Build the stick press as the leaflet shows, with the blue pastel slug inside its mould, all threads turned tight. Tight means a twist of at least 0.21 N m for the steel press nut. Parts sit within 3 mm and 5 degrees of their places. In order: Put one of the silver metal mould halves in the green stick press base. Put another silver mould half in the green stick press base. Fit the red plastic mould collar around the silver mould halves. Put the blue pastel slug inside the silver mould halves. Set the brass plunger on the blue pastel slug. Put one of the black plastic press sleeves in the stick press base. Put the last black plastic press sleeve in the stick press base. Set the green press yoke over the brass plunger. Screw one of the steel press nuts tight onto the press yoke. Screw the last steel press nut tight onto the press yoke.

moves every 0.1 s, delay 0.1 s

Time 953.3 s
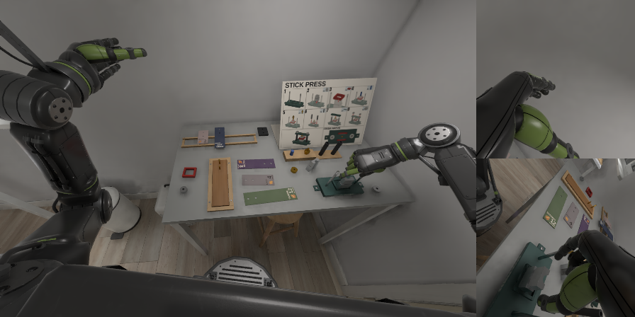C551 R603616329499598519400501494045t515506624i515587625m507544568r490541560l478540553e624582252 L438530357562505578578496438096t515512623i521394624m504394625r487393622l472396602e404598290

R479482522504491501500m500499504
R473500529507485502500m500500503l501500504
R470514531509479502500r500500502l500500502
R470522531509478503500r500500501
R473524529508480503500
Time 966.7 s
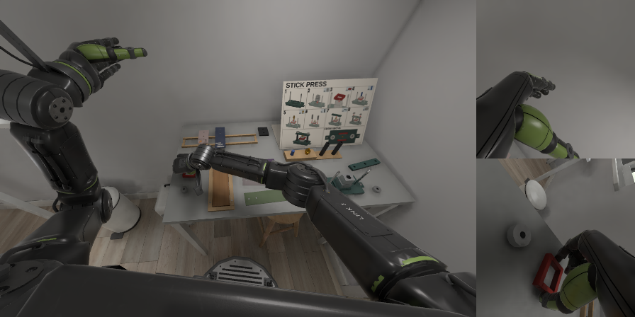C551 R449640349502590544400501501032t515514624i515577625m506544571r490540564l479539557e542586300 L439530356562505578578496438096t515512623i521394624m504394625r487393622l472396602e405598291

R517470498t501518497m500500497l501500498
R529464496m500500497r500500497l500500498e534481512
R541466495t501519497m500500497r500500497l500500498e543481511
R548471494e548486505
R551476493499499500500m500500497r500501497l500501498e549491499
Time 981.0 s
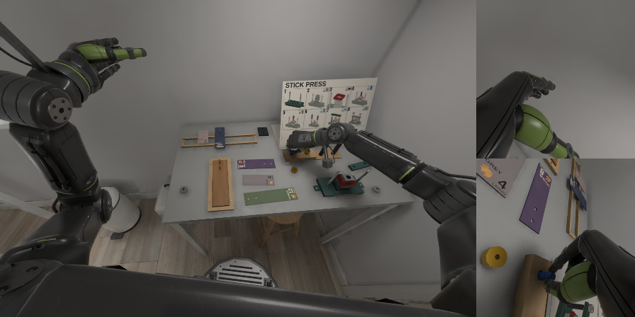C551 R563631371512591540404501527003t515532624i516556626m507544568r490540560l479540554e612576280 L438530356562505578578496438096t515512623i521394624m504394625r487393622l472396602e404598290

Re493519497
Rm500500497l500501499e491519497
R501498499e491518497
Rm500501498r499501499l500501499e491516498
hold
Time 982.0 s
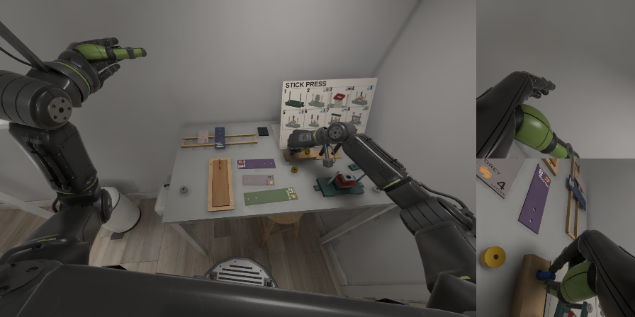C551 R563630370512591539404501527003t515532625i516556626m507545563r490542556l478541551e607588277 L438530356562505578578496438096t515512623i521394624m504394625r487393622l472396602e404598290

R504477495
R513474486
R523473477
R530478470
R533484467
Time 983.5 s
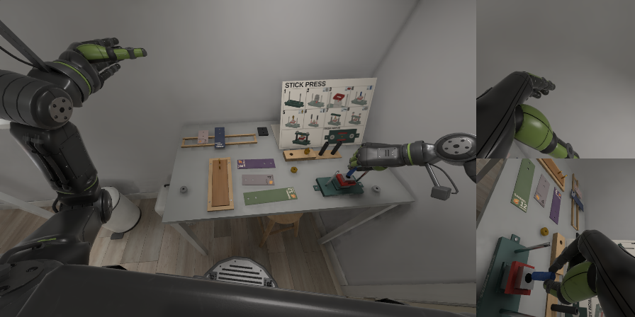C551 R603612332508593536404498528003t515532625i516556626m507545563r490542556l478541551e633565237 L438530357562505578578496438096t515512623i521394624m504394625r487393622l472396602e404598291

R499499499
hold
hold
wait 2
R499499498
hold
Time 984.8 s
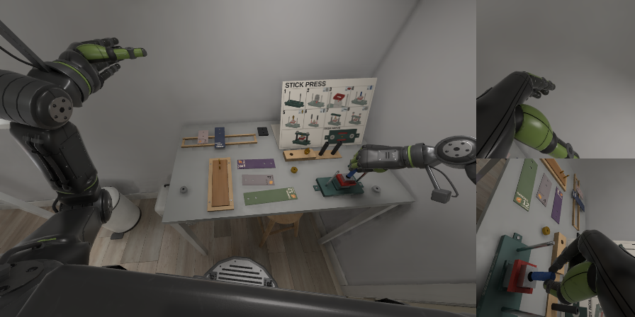C551 R603613331509592538404499527003t515532625i516556626m507545563r490542556l478541551e633564236 L438530357562505578578496438096t515512623i521394624m504394625r487393622l472396602e404598291

R499510499
R499512499
R499513499
R499511499
R499505499
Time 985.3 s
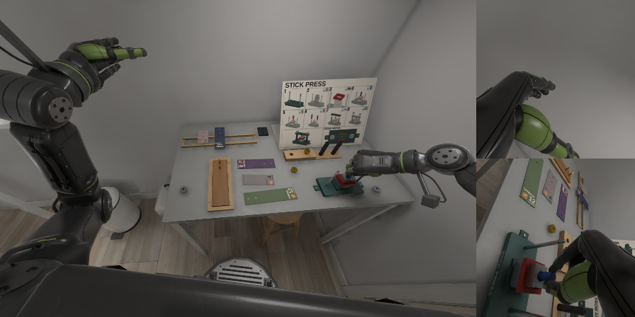C551 R603619331510592538404499527003t515532625i516556626m507545563r490542556l478541551e633565236 L438530357562505578578496438096t515512623i521394624m504394625r487393622l472396602e404598291

hold
R499499499
hold
Rt501509497i501491497r500501499
Rt500503499i500497499r500501500
Rt500499500i500501500r500499500
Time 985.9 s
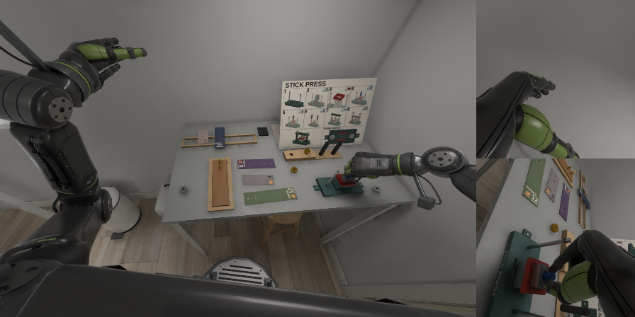C551 R603621331510592538404499527003t515531624i516556626m507545563r490542556l478541551e632566236 L438530357562505578578496438096t515512623i521394624m504394625r487393622l472396602e404598291

Rt500497500i500503500r500499500
R499496499t500495500i499505500
R499486499t500484500i499520499m500499505r500500503l500500503
R498477502t500480500i499526500m500499504r500499504l500499503
R491480514t500485500i500520500m500499508r500499507l500498506e498504514
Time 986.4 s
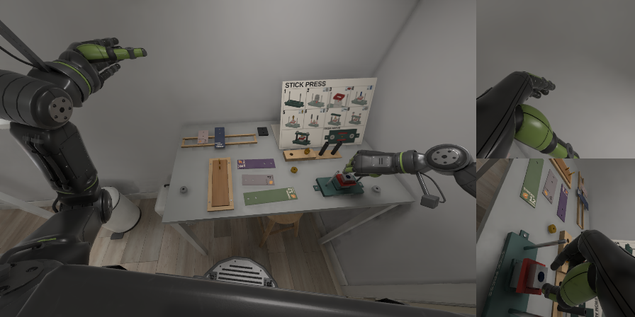C551 R603617332510592538404499527019t515521625i515568626m507544565r490541558l478541552e633565236 L438530357562505578578496438096t515512623i521394624m504394625r487393622l472396602e404598291

R483489527m499500506e493517528
R477499538t500499500m499500506r500500504l500500503e487526539
R474507542501500499500r500500502l501500502e482528544
R473509543m500500502r500500502l501500502
R473509542r500500502
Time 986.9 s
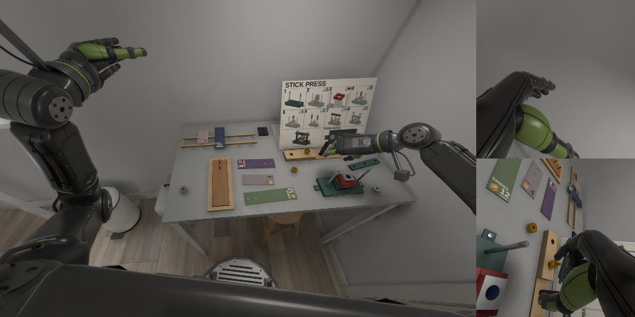C551 R593616350510592539404500527037t515511625i515583626m506544573r490540564l478539558e627574252 L438530357562506578578496438096t515512623i521394624m504394625r487393622l472396602e404598291

R474510541
R475512539501500499500
R481515530
R488516519
R494510508
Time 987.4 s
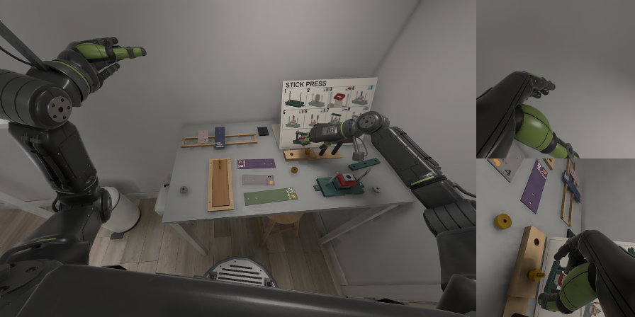C551 R581623370511592538404501526037t515511625i515583626m506544574r490540566l479539559e614582273 L438530356562505578578496438096t515512623i521394624m504394625r487393622l472396602e404598290

hold
R501499499
hold
R500500499t500504500i500496500
R500507500501501500500
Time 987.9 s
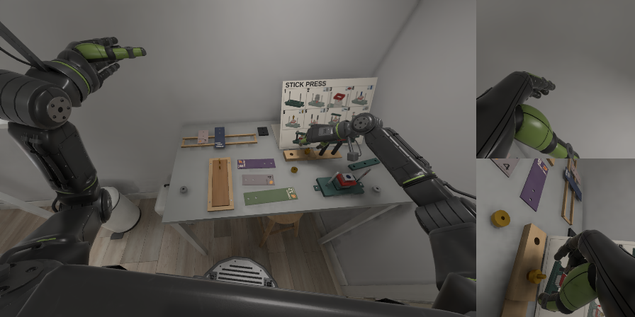C551 R580625372511591539404501526037t515511625i515583626m506544574r490540566l479539559e611583276 L438529356562505578578496438096t515512623i521394624m504394625r487393622l472396602e404598291

R501514500t500504500i500496500
R501515499t500504500i500495500
R501513499t500504500i500495500
R501510499500501500500t500504500i500494500
R500506499t500504500i500494500
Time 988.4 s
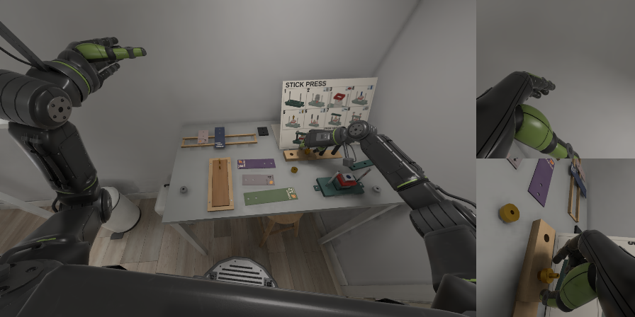C551 R580632372512591540404501527027t515517625i515575626m506544574r490540566l479539559e610586275 L438529356562505578578496438096t515512623i521394624m504394625r487393622l472396602e404598290

R500503499t500504500i500494500
Rt500505500i500494500
Rt500505500i500493500
Rt500505500i500493500
Rt500505500i500493500
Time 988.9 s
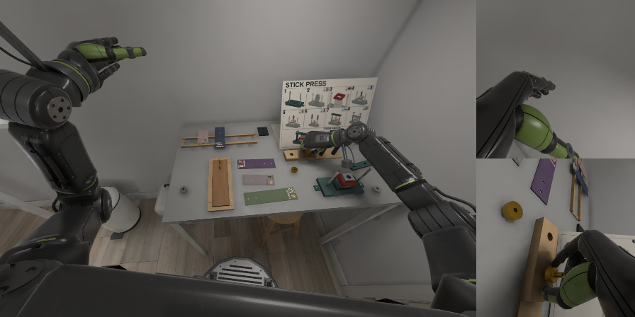C551 R580634372512591540404501528016t515523625i516566626m506543574r490540566l479539559e610587275 L438529356562505578578496438096t515512623i521394624m504394625r487393622l472396602e404598290

Rt500506500i500493500
Rt500506500i501493500
Rt500504499i501494498
Rt501510497i502488495m500500498r500500498l500500498
R500499499t502517495i503482493m500500497r500500497
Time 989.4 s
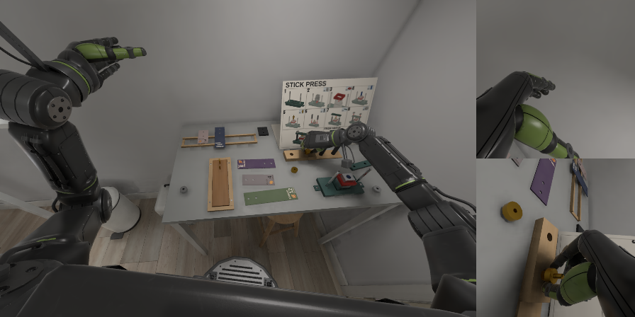C551 R580634372512591540404501528011t515527625i516561627m506544574r490540566l479539559e610587275 L438529356562505578578496438096t515512623i521394624m504394625r487393622l472396602e404598291

Rt502519494i503482493l501500497
Ri503482493m500500497r500500497
Rm500500497r500500497l501501498
Ri502481493m500500497l501500498
Rm500500497r500500497l500500498
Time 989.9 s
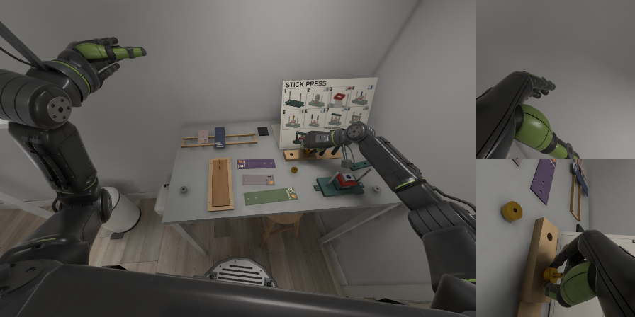C551 R580634372512591540404501528009t515528624i517561626m506544569r490540561l479540556e610587275 L438529356562505578578496438096t515512623i521394624m504394625r487393622l472396602e404598290

hold
R501496499m500500497r500501497l500500498
R501491499
R501484498m500500497r500501498l500501498
R501478496
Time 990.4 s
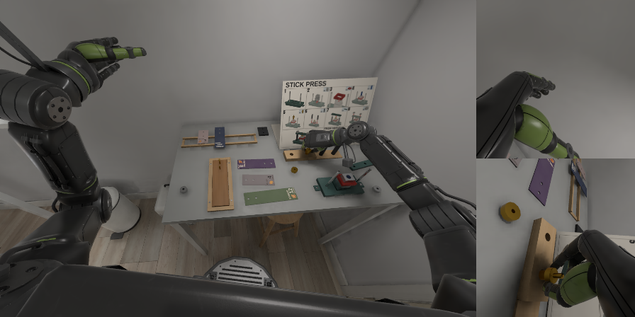C551 R580632372512591539404501528009t516528624i515561626m506544565r490541558l479540553e610586275 L438529356562505578578496438096t515512623i521394624m504394625r487393622l472396602e404598290

R506473489
R513471477m500501498r499501499l500501499e520486482
R519474466e526484472
R522479459499500500500
R524484457r500501499l500501499
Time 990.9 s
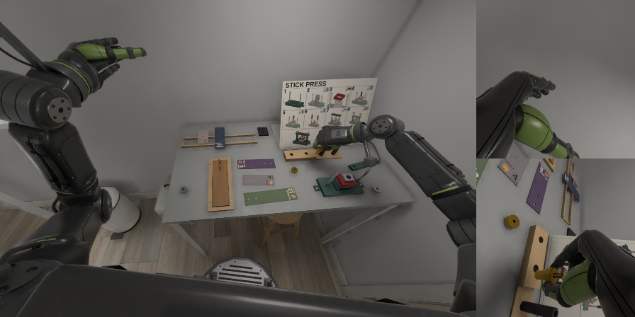C551 R587618361512591540404501528009t516528624i515561626m506545563r490542557l478541551e619580266 L438530356562505578578496438096t515512623i521394624m504394625r487393622l472396602e404598290

R525487457
R525489457
R524490457499499501500
R521495462
R516502471499500500500
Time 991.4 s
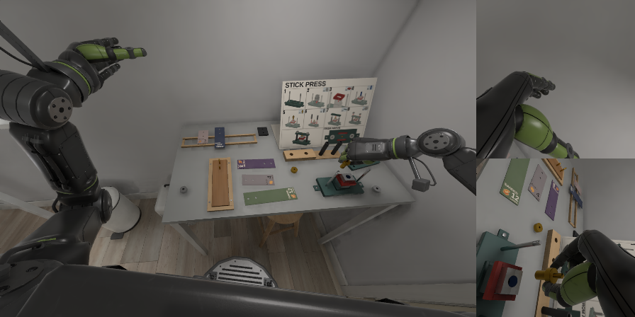C551 R600612338512591539404500528009t516528624i515561626m506545562r490543556l478542551e631569243 L438530357562505578578496438096t515512623i521394624m504394625r487393622l472396602e404598291

R509506483
R503503493
hold
hold
hold
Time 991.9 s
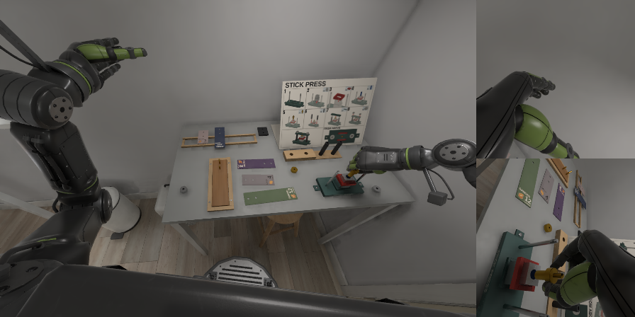C551 R604614331512592539404500528009t516528624i515561626m506545562r490543556l478542551e633563235 L438530357562505578578496438096t515512623i521394624m504394625r487393622l472396602e404598291

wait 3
R499498499
hold
hold
Rt500517495
R499499499
R498502499
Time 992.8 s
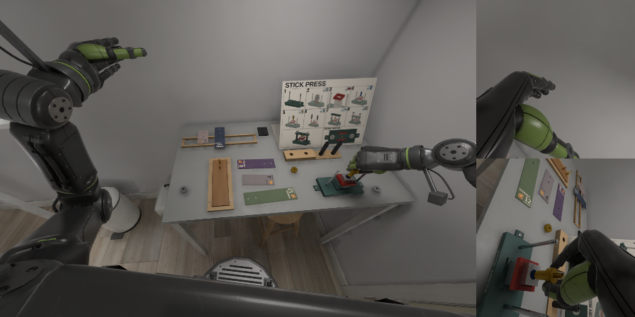C551 R604614331512592538404500528010t515528624i515561626m506545562r490543556l478542551e633563235 L438530357562505578578496438096t515512623i521394624m504394625r487393622l472396602e404598291

R498504499499500499500
R499505499
R499505499
R499506499
R499507499
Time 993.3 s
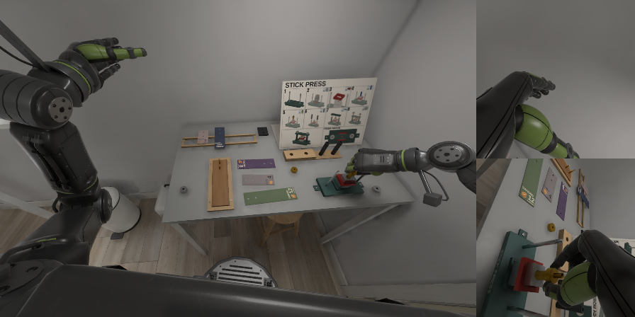C551 R604617331513592538404502528009t515528624i515561626m506545562r490543556l478542551e633564236 L438530357562505578578496438096t515512623i521394624m504394625r487393622l472396602e404598291

R499508499
R499507499
hold
R500500498
hold
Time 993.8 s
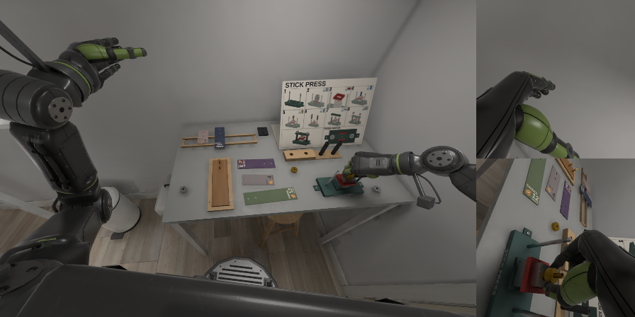C551 R604621331513592538404502528009t515528624i515561626m506545562r490543556l478542551e632566236 L438530357562505578578496438096t515512623i521394624m504394625r487393622l472396602e404598291

R499498499
Rt501513496i502486495
R499499499500499500500t501505499i501495499
Rt500499500i500501500
Rt500497500i500503500
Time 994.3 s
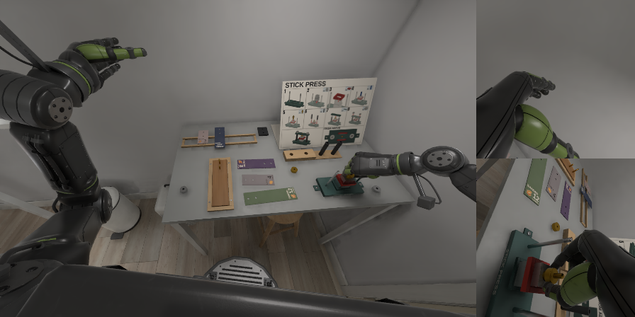C551 R604621331512592538404502527011t515527624i515561626m506545562r490543556l478542551e632566236 L438530357562505578578496438096t515512623i521394624m504394625r487393622l472396602e404598291

R499497499t500495500i500505500
R499487499t500484500i499519499m500499505r500500503l501498504
R500476500t500487500m500499504r500499504l500499503
R499468500t501492500i500512500m500499509r500498507l501498506
R498464503t500499500i500503500m500499507r500499504l500499502
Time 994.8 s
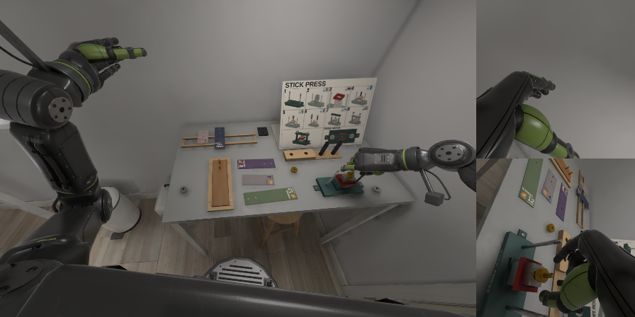C551 R604614332512592538404501527033t515513624i514579625m506544566r490542559l478541553e633564236 L438530357562505578578496438096t515512623i521394624m504394625r487393622l472396602e404598291

R497472517m500500506r500500504l501498503
R495484532t500501500i500499500m500500503r500500502l501499503
R494494542501500500500r500500502l501500504e487521544
R494499546m500500501r500500502l500500502
R493501546502501500500r500500502l500500501
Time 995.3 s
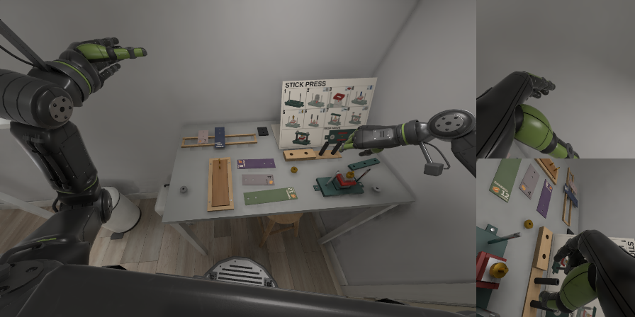C551 R602604347512592538404501527032t515514624i515580626m506543574r490541564l479539559e629570249 L438530357562506578578496438096t515512623i521394624m504394625r487393622l472396602e404598291

R493504545
R494510543502500499500r500499501
R494514540
R496519528
R498520514
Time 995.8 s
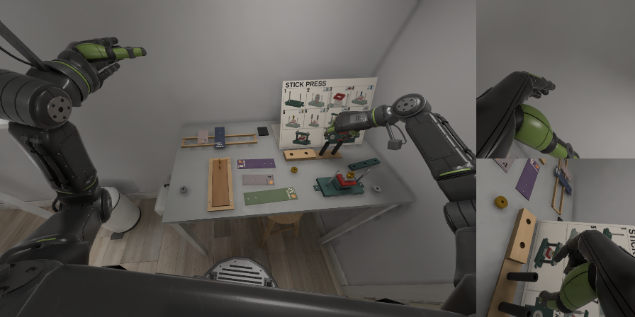C551 R598610370512591539404501527032t515514624i515580626m506543574r490540566l479539559e617576273 L438529356562505578578496438096t515512623i521394624m504394625r487393622l472396602e404598291

R500512504
hold
R500499499
hold
R500501499t500505500i500495500
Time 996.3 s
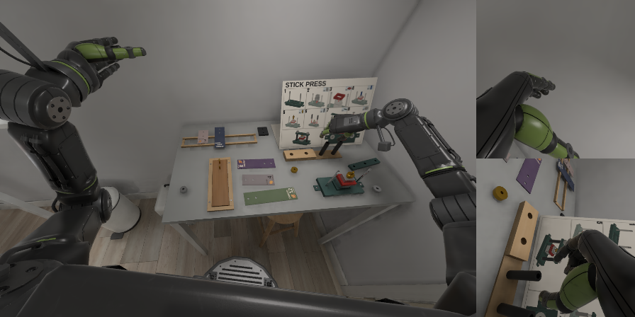C551 R598614373512591540404501527032t515514624i515580626m506543574r490540566l479539559e614578276 L438529356562505578578496438096t515512623i521394624m504394625r487393622l472396602e404598291

R500507499
R500513499t500505500i500495500
R500515499501500500500t500504500i500494500
R500514499t500504500i500494500
R500510499t500504500i500494500
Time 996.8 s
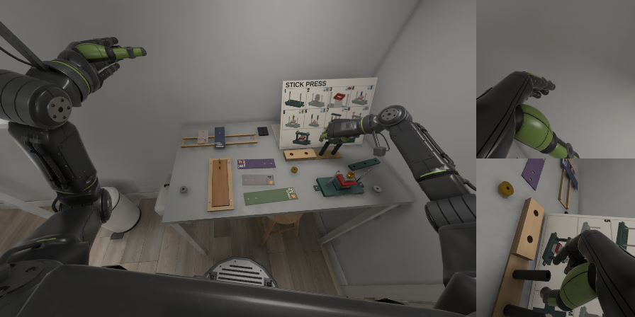C551 R599621373512591540404501527023t515520624i515573626m506543574r490540566l479539559e613580276 L438529356562505578578496438096t515512623i521394624m504394625r487393622l472396602e404598290

R500506499t500504500i500494500
R500502499t500504500i500494500
Rt500505500i500494500
Rt500505500i501494500
Rt500505500i501494500
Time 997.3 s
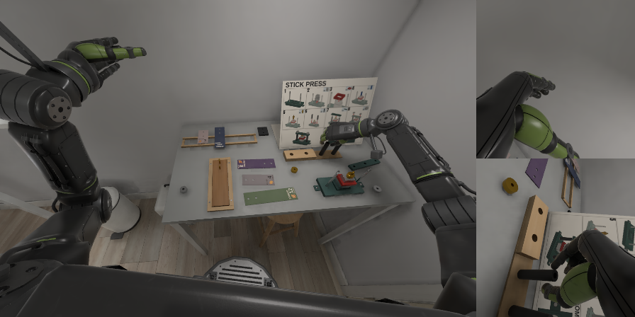C551 R599623373512591540404501527013t515526625i515564626m506543574r490540566l479539559e613581275 L438529356562505578578496438096t515512623i521394624m504394625r487393622l472396602e404598290

Rt500505500i501494500
Rt499505500i500494500
Rt500503500
Rt500504499i500494498
R499498499t501509497i501490496m500500497r500500497l500501498
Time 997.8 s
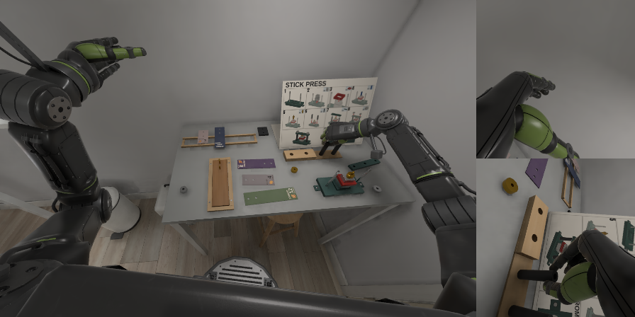C551 R599623373512591540404501527006t515530625i516559627m506543574r490540566l479539559e613581275 L438529356562505578578496438096t515512623i521394624m504394625r487393622l472396602e404598291

R499494499t501513496i502488495l501500497
R499488499m500500497r500500497l501501497
R500481498t501514496i502488496m500500497r500500497l501501497
R499476495m500500497r500500497
R496471483t502513496m500500497r500500497l500500498e513490488
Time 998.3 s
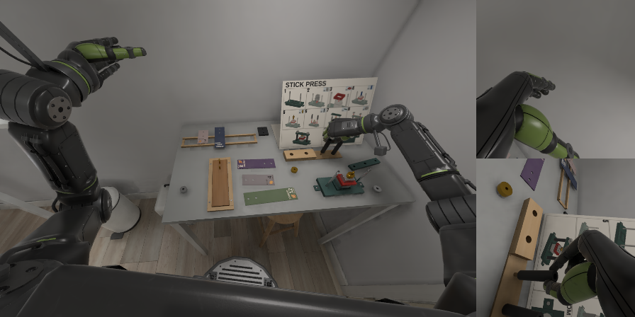C551 R599617373512591540404501528004t515531624i516557626m506544570r490540562l479540556e613580275 L438529356562505578578496438096t515512623i521394624m504394625r487393622l472396602e404598290

R493469470m500500497r500500497l500500498e521489476
R491471460e523490468
R490474455m500500497r500501497l500501498e522490465
R490475454e521486463
R489476454t501512497m500500497l500501498
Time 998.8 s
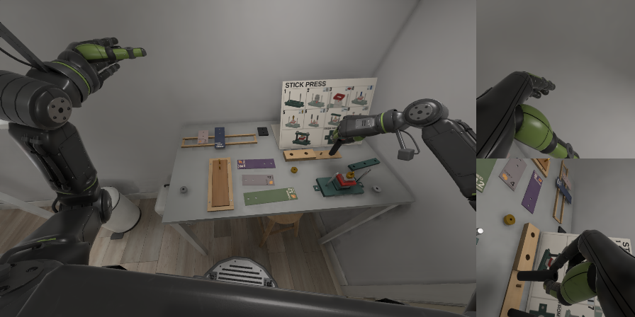C551 R594602355513590541404501528004t515531624i516558626m507544566r490541558l479541553e624574261 L438530356562505578578496438096t515512623i521394624m504394625r487393622l472396602e404598290

R489477453500500500500
R489479455m500501498r500501499l500501499
R491488462
R493497472
R496501486r499502499
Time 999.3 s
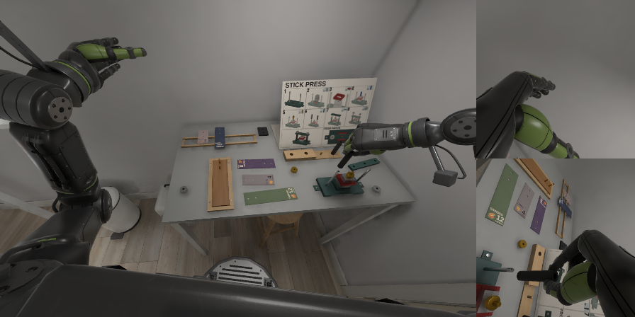C551 R589593333513590542404501528005t515531624i516557626m507545563r490542556l478542551e633563241 L438530357562505578578496438096t515512623i521394624m504394625r487393622l472396602e404598291

R499500496
hold
hold
R499500498500499502500
R500502498500499503500
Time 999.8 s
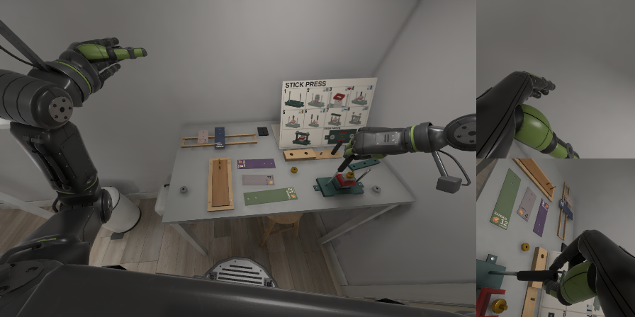C551 R589593331512590542404500528005t515531624i516557626m507545563r490543556l478542551e633561238 L438530357562505578578496438096t515512623i521394624m504394625r487393622l472396602e404598291

R500503499
R499503499
R499504499
R499503499
R500501499
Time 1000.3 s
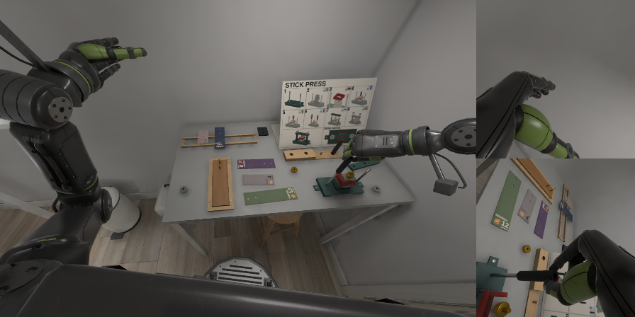C551 R589596330510590541404498527005t515531624i516557626m507545563r490543556l478542551e633561237 L438530357562505578578496438096t515512623i521394624m504394625r487393622l472396602e404598291

hold
hold
R499499499
R499500499
R499505499
R499511499
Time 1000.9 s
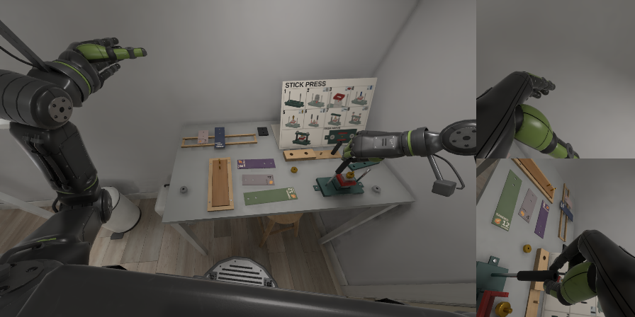C551 R589597331510590542404498527005t515531624i516557626m507545563r490543556l478542551e633561237 L438530357562505578578496438096t515512623i521394624m504394625r487393622l472396602e404598291

R499519499
R500526499
R500528499
R499527499
R499527499
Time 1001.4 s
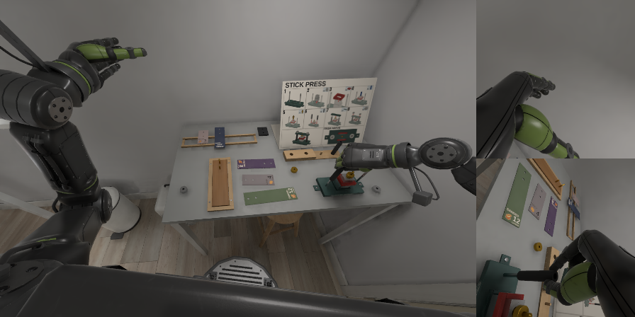C551 R589610330510591541404498527005t515531624i516557626m507545563r490543556l478542551e633563236 L438530357562505578578496438096t515512623i521394624m504394625r487393622l472396602e404598291

R499526499
R499519499
R499511499
R500505499
hold
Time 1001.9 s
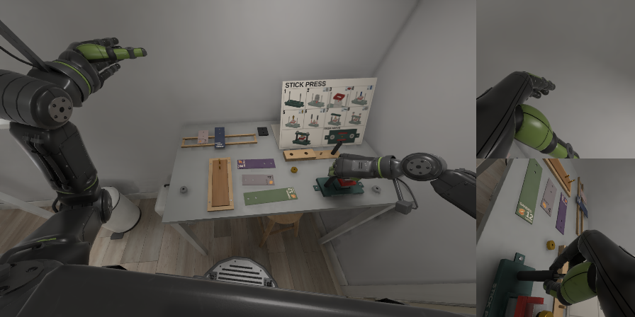C551 R589621330510590541404498527005t515531624i516557626m507545563r490543556l478542551e632567236 L438530357562505578578496438096t515512623i521394624m504394625r487393622l472396602e404598291

hold
R499499499t502509498i502490497
R499499499500499501500t501503499i501497499
Rt500499500i500501500
R500497499500500500500t500497500i499503500
R500486499t500495500i499505500
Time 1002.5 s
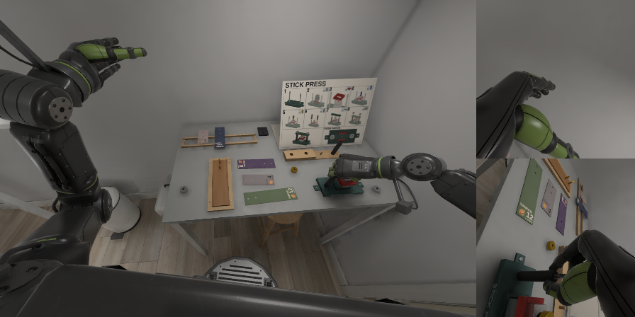C551 R589621330509591542404497526007t515530624i516558626m507545563r490543556l478542551e632567236 L438530357562505578578496438096t515512623i521394624m504394625r487393622l472396602e404598291

R499473500t500483500i499520499m500498503r500498504l501498503
R500463501i499521499m500497505r500499503l500499503
R503460505500501500500t500489500i499515500m500499507r500498507l501498506
R511471519500503500500t500497500i500505500m500500506r500500504l500499503
R518485535500506500500m500501506r500499503l500500502
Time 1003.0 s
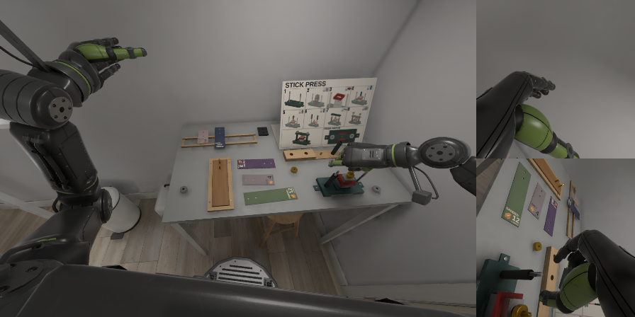C551 R590606332509590542404498527032t515514625i515579625m507542568r490542560l478540554e633564237 L438530357562505578578496438096t515512623i521394624m504394625r487393622l472396602e404598291

R522497543499509499500r500500502l500500502e490518535
R523504545500512499500r500500502
R523508546501513498500r500500502
R523510545500514498500r500500502l500500501
R523511544500513499500m500500501l501500501
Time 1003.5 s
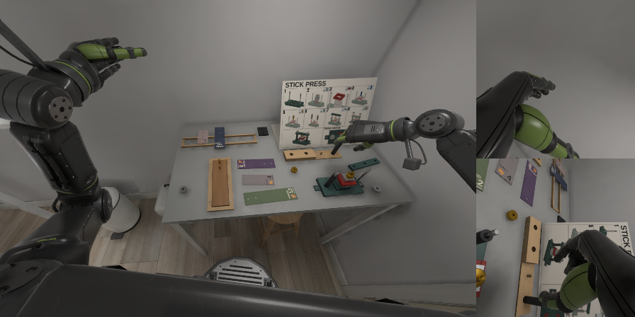C551 R602605354517591538410499544032t515514625i515579626m507543574r490541564l478540558e627573254 L438530357562506578578496438096t515512623i521394624m504394625r487393622l472396602e404598290

R522513542501511499500r500499501
R518516533501508498500r500499501
R512517522l500499501
R506510510
R502502502501501499500
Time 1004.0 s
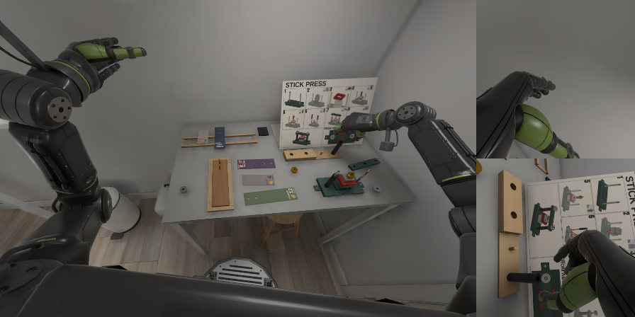C551 R613614373524591534418500558032t515514625i515579626m507543574r490540566l479539559e618577271 L438530356562505578578496438096t515512623i521394624m504394625r487393622l472396602e404598290

hold
hold
R500507499t500505500i500495500
R500515499
R500516499t500505500i500495500
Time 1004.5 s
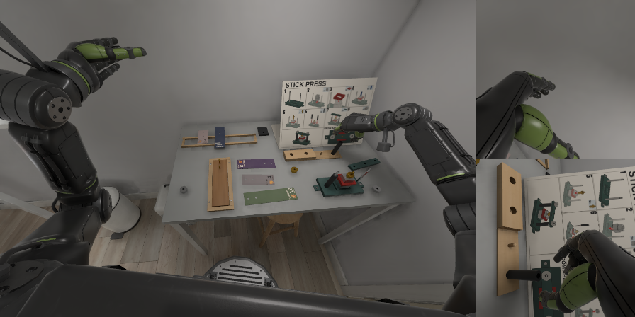C551 R613616374525590534419501559031t515514625i515579626m507543574r490540566l478539560e617577272 L438529356562505578578496438096t515512623i521394624m504394625r487393622l472396602e404598291

R500513498t500505500i500494500
R500510498t500505500i500494500
R499506499t500505500i500494500
R499503499t500505500i500494500
Rt500505500i500494500
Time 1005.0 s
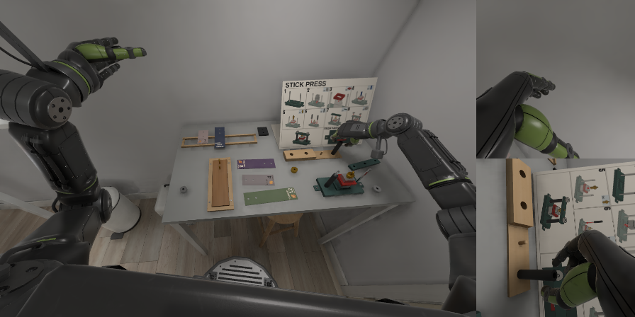C551 R614623374525590534419501559019t515522625i515570626m507543574r490540566l478539560e616580271 L438530356562505578578496438096t515512623i521394624m504394625r487393622l472396602e404598290

Rt500506500i500494500
Rt500506500i500494500
Rt500506500i501494500
Rt500505500i501494500
Rt500506500i501494500
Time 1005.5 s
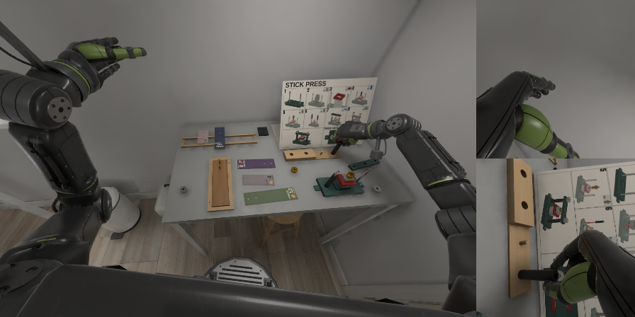C551 R614623374525590534419501559007t515530625i515561626m507543574r490540566l478539560e616580271 L438530356562505578578496438096t515512623i521394624m504394625r487393622l472396602e404598290

Rt500504498i500495498
Rt501509497i501491497m500500498r500501498l501501498
Rt501513495i502488495m500500497r500500497
Rl501500497
R499498499i502488496m500500497r500500497l501500497e497503502
